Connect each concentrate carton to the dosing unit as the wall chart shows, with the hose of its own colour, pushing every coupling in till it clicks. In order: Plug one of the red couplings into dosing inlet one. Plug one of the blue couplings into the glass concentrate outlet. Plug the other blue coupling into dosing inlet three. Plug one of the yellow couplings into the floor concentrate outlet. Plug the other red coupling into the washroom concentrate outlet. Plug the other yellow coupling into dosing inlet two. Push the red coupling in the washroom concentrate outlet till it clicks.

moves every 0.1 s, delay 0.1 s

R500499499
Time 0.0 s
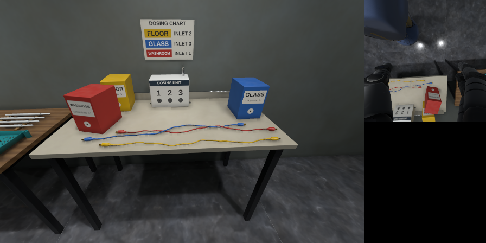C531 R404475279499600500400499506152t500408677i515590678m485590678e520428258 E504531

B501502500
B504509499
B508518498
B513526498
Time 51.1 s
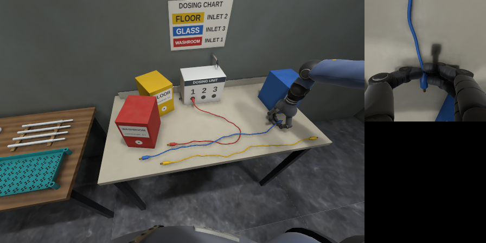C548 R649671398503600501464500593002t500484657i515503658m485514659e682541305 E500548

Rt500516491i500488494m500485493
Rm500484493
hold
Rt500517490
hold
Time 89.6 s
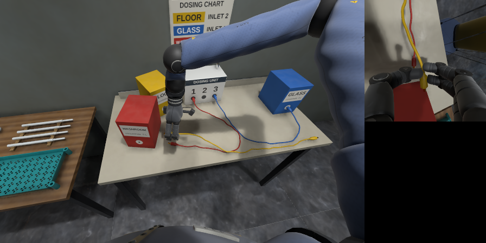C549 R496641356494597476479475405002t500484658i515503660m485514661e601522366 E500548

R503492521492515501500t500508496i500494496m500491496
R502494521492515502500
R501496521492516502500
R502499522493516503500t500509496i500493496m500490495
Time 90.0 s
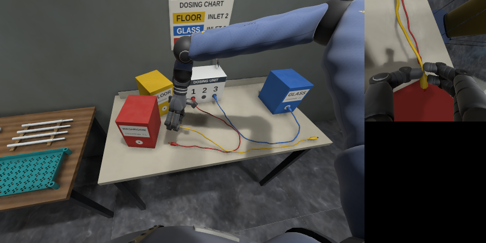C549 R497638367484592465456462419002t500484658i515504660m485514661e610528364 E500548

R501501523493516504500e520518495
R500503523493516504500t500511495i500491495m500488494
R500504524493516504500t500509495i500492495m500490495
R500508526493516505500t500511494i500491494m500488494
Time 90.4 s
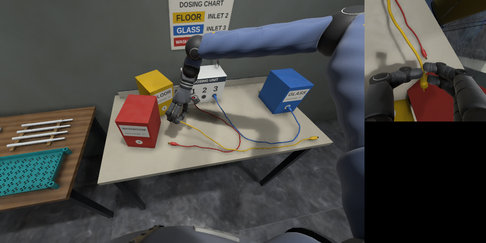C549 R497639376471587461442452434002t500484658i515504660m485514661e616534363 E500548

R500510529494516506500t500513493i500490493m500487493
R499513530495516506500t500514492i500488492m500485492
R497515532495516506500t500516491i500487492m500484492e511529495
R491519533495515506500t500517490i500486491m500483491
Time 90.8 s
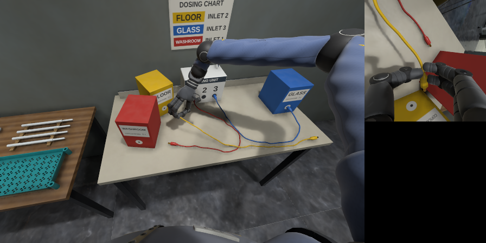C549 R497644389455581461433441454002t500484658i515503660m485514661e623546361 E500548

R485521532497514506500
R480521523498510504500
R478517515499507503500
R478513508
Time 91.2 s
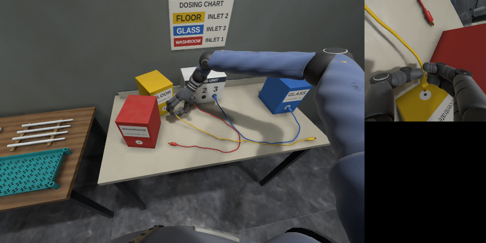C549 R490653402443575465431434470001t500485658i515503660m485514661e621559361 E500548

R483509503m500482490
R489504499501501500500t500516491i500487491m500484491
Rt500512493i500490493m500486493
Rt500509496i500492495m500489495
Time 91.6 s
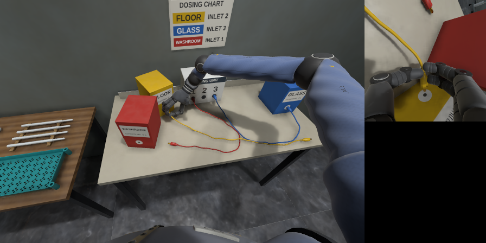C549 R484657403442574467431433472001t500485658i515504660m485514661e617564363 E500548

Rt500508497i500493496m500490496
Rm500490495
Rt500508496
hold
R498499499
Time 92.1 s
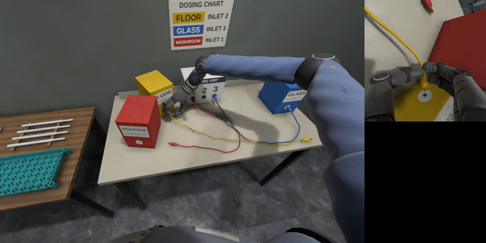C549 R484657403441574467431433472002t500484658i515503661m485514662e617564363 E500548

hold
hold
hold
R499500503501498501500
R499501506501497501500
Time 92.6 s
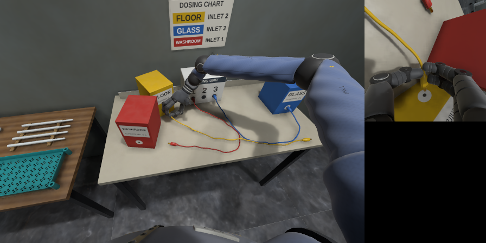C549 R484657403441574467431433472002t500484658i515503661m485514662e617564363 E500548

R498500506502498499500
R496499505503499497500
R495498504
R495498504
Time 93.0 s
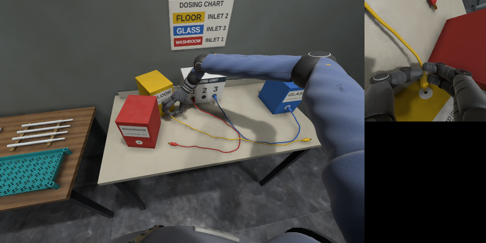C549 R483657406443576468431435467002t500484658i515503661m485514662e613562364 E500548

R494499506
R492499508500500499500
R492499508503500496500t500509495i500493495m500489494
R493499506504500495500t500511494i500491494m500487493e486487505
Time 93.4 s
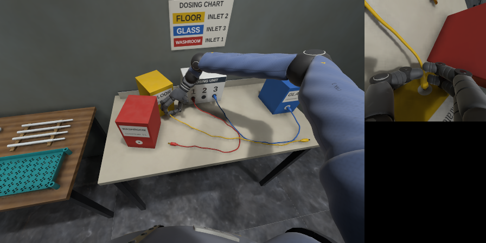C549 R481657409444576468431435467002t500484658i515503661m485514662e610562366 E500548

R494498506500500501500t500513493i500490493m500486492e492499504
R495497507496500507500t500515492i500489493m500485492e498511501
R496499505498500503500t500516491i500488492m500483491
R496499504502500497500t500518490i500486491m500482490
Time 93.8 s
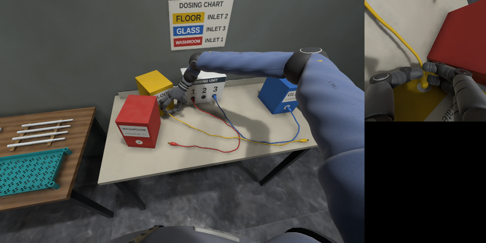C549 R480658411443575467432434468002t500484658i515503660m485514662e608562367 E500548

R498498500
R500498497500500501500
R501499497t500518489
hold
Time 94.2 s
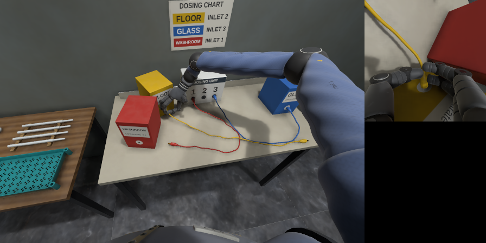C549 R481658410444577469430436467001t500485658i515503660m485514662e609561366 E500548

Rt500516490i500487491m500483490
Rt500513492i500489493m500485492
Rt500514492
Rt500507496i500498496m500493495
Rt500494500i500515499m500507497
Rt500484501i500520499m500516498
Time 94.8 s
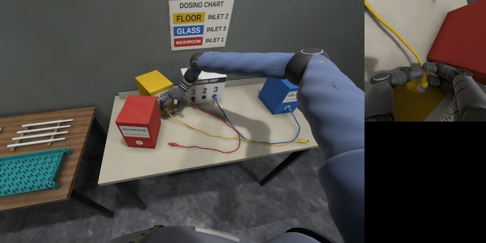C549 R481658410444576468431435467002t500484658i515504660m485514662e609561366 E500548

Rt500481502i500526500m500517499
R499499498500500500500m500514500
R499499499t500494501i500511501m500506500
Rt500499500
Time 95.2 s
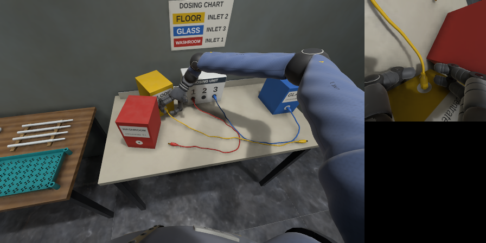C549 R481658410444576468431435467043t500466660i515531660m485532660e609562366 E500548

hold
Rt500501499
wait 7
R499498499
R500497499
R504494498
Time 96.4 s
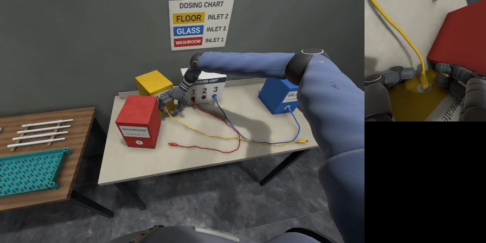C549 R481658410444576468431435467043t500467659i515532660m485532660e609561366 E500548

R509490496500499499500
R515485493500498499500
R518481490501497498500
R519482483504493495500
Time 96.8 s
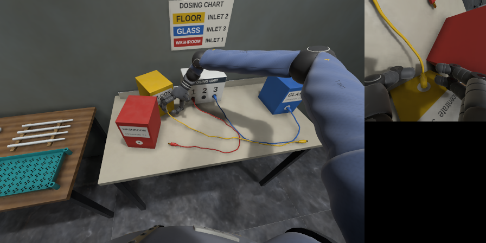C549 R486653408445577467431436466043t500467659i515532660m485532660e615557364 E500548

R517485476505490493500
R511491472506488492500
R507496471507486491500e489470504
R504500471508485490500e485472506
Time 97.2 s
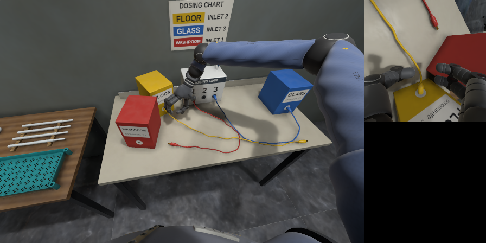C549 R493648398458585467432447450043t500467659i515532660m485532660e615545364 E500548

R503500471508486491500e485476504
R502501470508486492500e484481504
R503503470509486492500e486483503
R501503470510486493500e486482503
